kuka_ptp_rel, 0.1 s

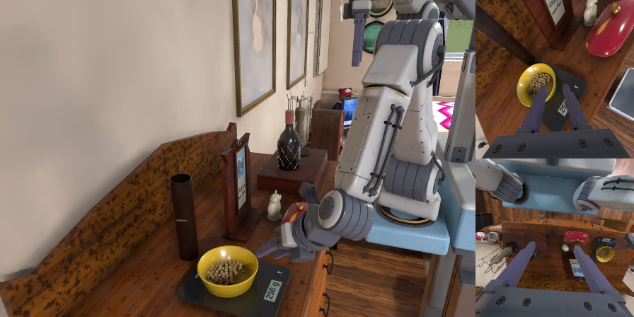R joints -56 -4 69 0 114 56, 440 33 452, 0 0 -100, 0 100 0, 80. L joints 70 23 124 55 58 11, 556 428 102, 61 -35 -71, -73 -60 -32, 33. Torso joints 918. Camera 388 981 554, 36 -85 -38, -93 -37 -4

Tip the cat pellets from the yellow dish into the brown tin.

L: PTP_REL {A1 -1.41, A2 1.42, A3 0.53, A4 2.18, A5 -1.59, A6 -1.63}
